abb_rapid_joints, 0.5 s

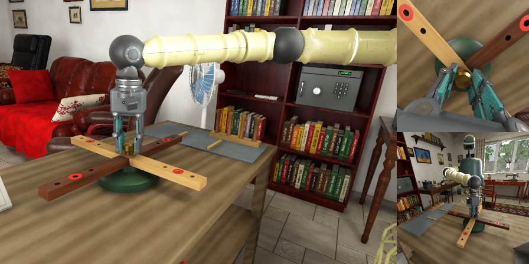R joints 88 -15 82 47 94 83 -63, 824 345 880, -1 0 -100, 83 56 0, 33. Torso joints 639. Base. Camera 349 792 1124, 49 -82 -30, -85 -53 7
MoveAbsJ [87.9,-14.6,81.8,46.7,94.1,83.1,-62.8], vmax, fine, tool0;
g_MoveTo 33.5;
Set_torso [638.8];
Set_base [0.0,0.0,0.0];

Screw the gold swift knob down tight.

MoveAbsJ [88.0,-14.6,82.0,46.7,93.7,83.3,-4.8], vmax, fine, tool0;
g_MoveTo 27.8;
Set_torso [636.7];
Set_base [0.0,0.3,0.0];
